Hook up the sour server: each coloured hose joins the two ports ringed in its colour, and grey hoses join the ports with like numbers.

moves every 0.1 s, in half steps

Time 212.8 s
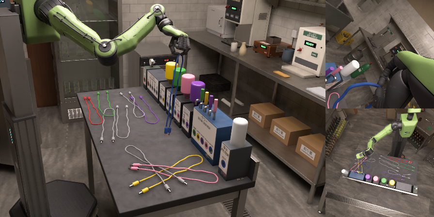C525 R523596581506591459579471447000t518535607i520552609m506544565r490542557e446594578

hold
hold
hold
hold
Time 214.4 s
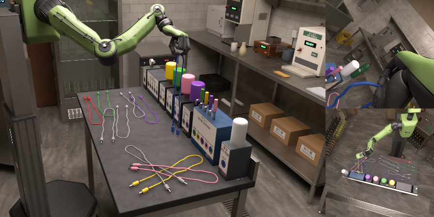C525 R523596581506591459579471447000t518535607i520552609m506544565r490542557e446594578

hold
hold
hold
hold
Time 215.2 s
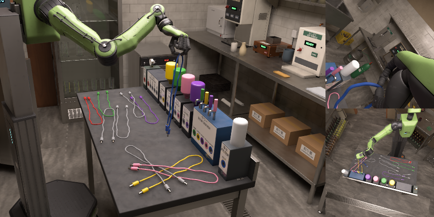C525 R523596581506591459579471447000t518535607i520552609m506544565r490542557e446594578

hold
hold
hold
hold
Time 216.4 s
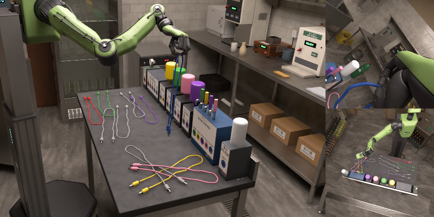C525 R523596581506591459579471447000t518535607i520552609m506544565r490542557e446594578

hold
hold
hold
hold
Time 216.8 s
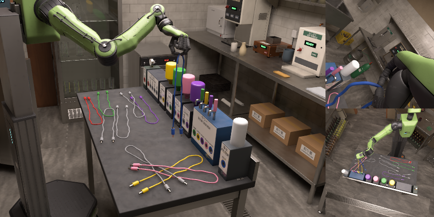C525 R523596581506591459579471447000t518535607i520552609m506544565r490542557e446594578

R493524503500504500500
R484548509
R465562520492496497500
R444564527483486493500
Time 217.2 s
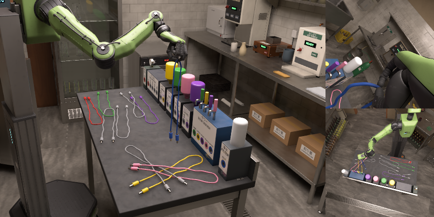C525 R520605584507590457579469447000t518535607i520552609m506544565r490542557e442597576

R429562532483480493500
R423558533488480492500
R425558534497482493500
R426562535504486498500
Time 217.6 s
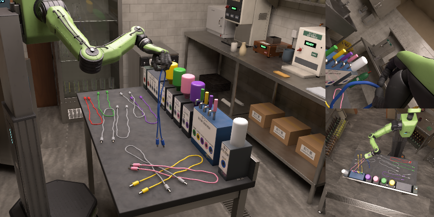C525 R506616589518585450583460461000t518535607i520552609m506544565r490542557e431598563

R429562532510490499500
R430564530515494503500
R431564528518498505500
R432566530522500507500
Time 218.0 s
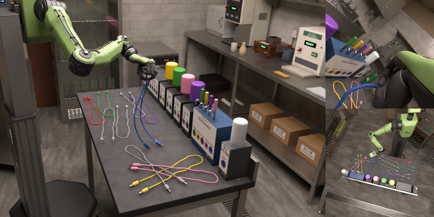C525 R489632597521589460586463463000t518536607i520552609m506544565r490542557e423600559

R435568529522500510500
R436570527520502513500t500503498i500496497m500500501r500500501
R439572527519500515500m500500502r500499501
R441572528519496515500r500499502
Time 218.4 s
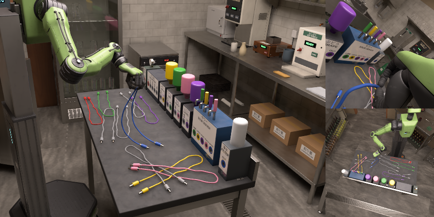C525 R474647603513596475588477459000t518535606i519552608m506544565r490542558e413608558

R439574527519494515500i501496498m500500502
R440576525518492517500
R443576525518490517500r500500501
R443578525518490517500
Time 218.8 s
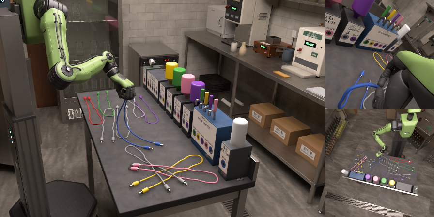C525 R463662608504599487592492461000t518535606i519552608m506544567r490541560e401615558

R443580525518492517500
R443578525518492517500
R442578526516490515500t500504499
R443578525516490515500t500505498i501495497m500500499r500500499
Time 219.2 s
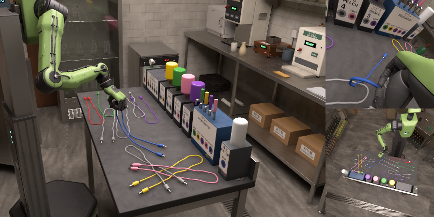C525 R449681615491600502594510469000t518535606i519552609m506544567r490541560e386622561

R442578526514490514500r500501498
R442574526513488513500m500500498
R446570524511484509500
R452562521510482507500r500500499
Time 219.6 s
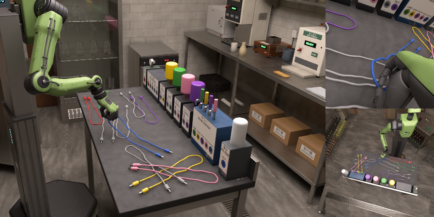C525 R436697620481598510596521479000t518535606i520552609m507544565r490542558e372627567

R467546517506482502500m500500499
R482528509503484499500
R491514503i500495497
Rt500503499i500496498m500500501r500500501
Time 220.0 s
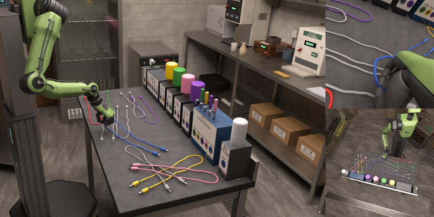C525 R431704623479597510597522490000t518535606i520552609m507544565r490542558e367628570

Rm500500502
Rr500499502
Rm500500502
Rt499498500i499503499m500499503r500499502
Rt498489502i497516500m500499505r500499504
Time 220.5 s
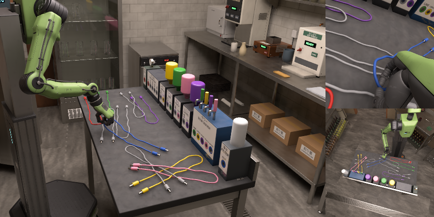C525 R431705623479597510597522490000t518535606i519553609m507544568r490541560e367628570

Rt498483501i497523499m500500506r500499506
Rt498485501i497520499m500500505
Rt499491500
Rt500497499
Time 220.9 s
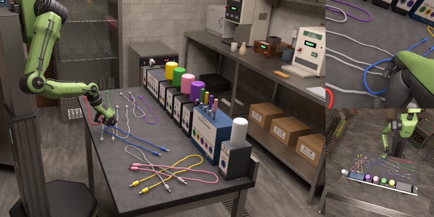C525 R431704623479597510597522490027t516518608i516577608m507543574r490540566e367628570

Rt500499499i500501500
hold
hold
R500478500501500498500
R502456501499500497500
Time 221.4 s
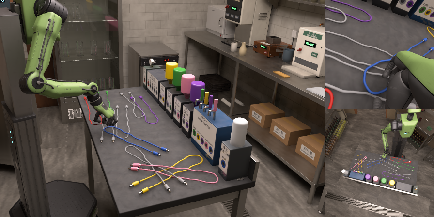C525 R431703623479597511597522490029t516517607i516578608m507543574r490540566e367628569

R503440499498500496500
R503430499498500496500
R497430501498500496500
R496436502498500496500
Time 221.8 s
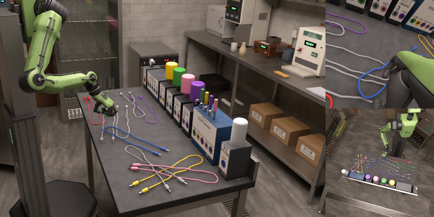C525 R431688623482598509598519490029t516517607i516578608m507543574r490540566e370623563

R496448502499500497500
R496460502499500497500
R497478501
hold
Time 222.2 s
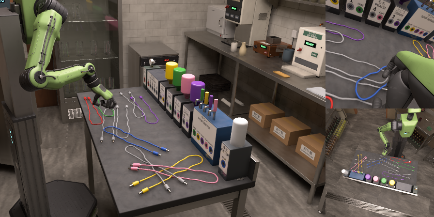C525 R431679623484598509598517490029t516517607i516578608m507543574r490540566e373619559

R499500502
hold
hold
Rt501498504i499503506
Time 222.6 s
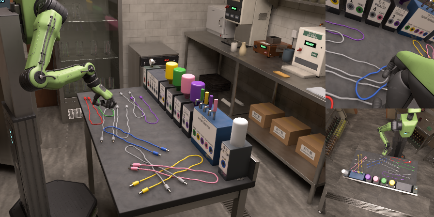C525 R431679623484598509598517490029t516517607i516578608m507543574r490540566e373620559

Rt502491512i498512514
Rt502481516i499521515
Rt499476511i500522508
Rt499482504i501513502
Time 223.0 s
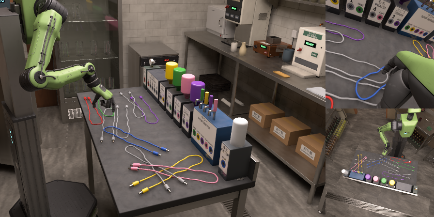C525 R431679623484598509598517490064t517494624i514603624m507543574r490540566e373620559

Rt498490500i501505500
hold
hold
R511492491498508499500t499506501i500496501
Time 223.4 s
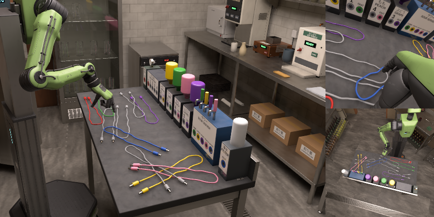C525 R431679623484598509598517489071t515488623i515605624m507543574r490540566e373620559

R520486480497518498500t500515502i500489502
R529480474493524496500t500514501i500488501
R536476471492528494500i500487500
R540472469493532493500i500489500
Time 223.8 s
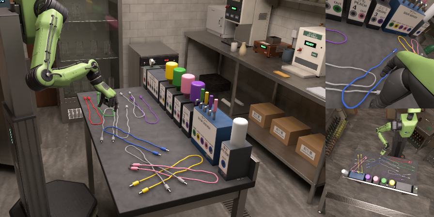C525 R438675617489599507594513470047t515504627i515589625m507543574r490540566e381617557

R538472468491532492500i500488500
R537470467491532492500t500502498i500488500
R535470468492530490500t500510500i500488500
R530474472492526490500t500512500i500490500
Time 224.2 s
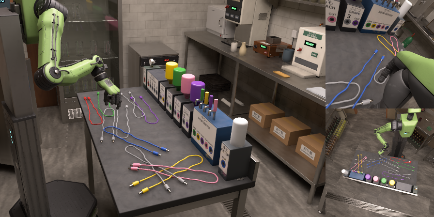C525 R446669610497600503585504448034t515510625i515574626m507543574r490540566e390615555

R524478478494520491500t500511500i500495500
R515486488496512495500t500510500i500497500
Rt500502500
R498500499500500500500t500502499i500493499m500500499r500500499
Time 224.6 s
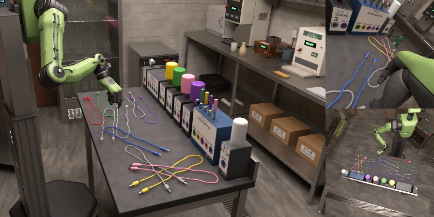C525 R449666607500600501581500441022t515519625i515570626m507543574r490540566e394614556

Rt500503500i500499500m499500500r499500500
R500500500t500505500
Rt500501500r500500501
Rt500503499i500496499m500500499r501500500 B501500507
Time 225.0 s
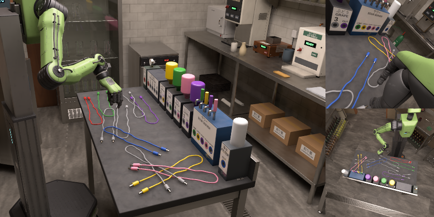C525 R449666607500600501581500442018t515522624i516568625m506543574r490540566e394614555

Rt500502500i500501500m501500500 B502500518
B502500532
R502500504i499503500m500500501 B503500545
B505500555
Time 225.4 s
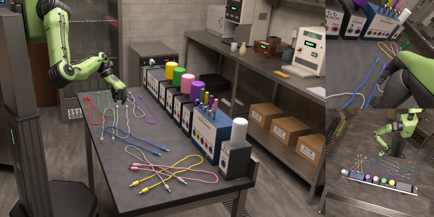C525 R453666620500600501587500451017t516525624i515569625m506543574r490540566e402614561

B506500563
R501500503 B506500569
R499500502500498500500 B506500574
R499498502 B506500575
